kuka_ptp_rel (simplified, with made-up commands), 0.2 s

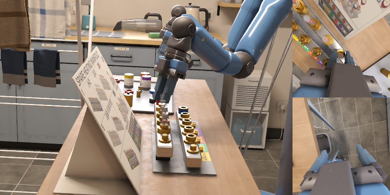R joints 17 12 119 6 -111 -13, 518 -323 953, 34 0 -94, 0 -100 0, 94. L joints 40 32 90 -1 -103 1, 532 591 973, 26 23 -94, 65 -76 0, 27. Torso joints 667. Base. Camera 576 1924 1338, 0 -96 -27, -100 -2 5

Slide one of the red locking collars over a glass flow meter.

R: PTP_REL {A1 -0.02, A2 -0.02, A3 0.05, A4 -0.01, A5 -0.02, A6 0.01}
L: PTP_REL {A1 0.03, A2 0.80, A3 0.74, A4 0.02, A5 -1.53, A6 -0.03}
